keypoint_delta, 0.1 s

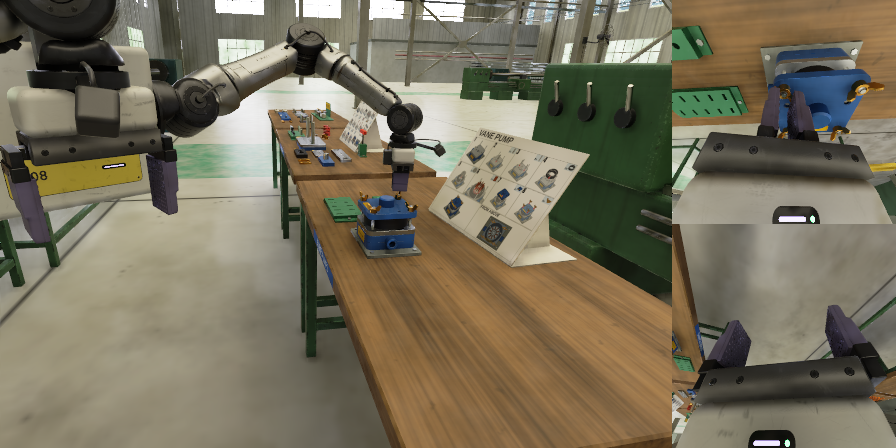R -203 125 349, 0 100 0, -72 0 -70, 94. L 175 293 1061, 0 100 0, -6 0 -100, 14. Camera 1256, 1 36 93, 100 -2 0

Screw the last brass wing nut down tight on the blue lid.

R500500500500500500500500500 L500501500499501500501501500
